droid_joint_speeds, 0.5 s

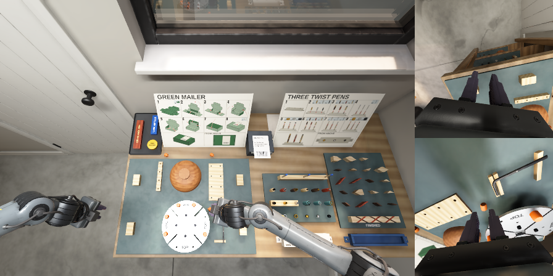R joints 2 31 -61 103 -32 -50 21, 227 -28 929, 9 34 -94, -97 26 0, 23. L joints 25 82 -80 113 -39 -25 -6, 220 431 991, 0 0 -100, 92 -40 0, 27. Torso joints 786. Base. Head 0 69. Camera 216 0 1813, 36 0 -93, 0 -100 0

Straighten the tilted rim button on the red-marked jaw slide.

[0.01, -0.02, -0.04, -0.08, 0.08, 0.04, -0.08, 0.75, 0.00, 0.00, 0.00, 0.00, 0.00, 0.00, 0.00, 0.72, 0.000, 0.000, 0.000, 0.000, 0.00, 0.00]
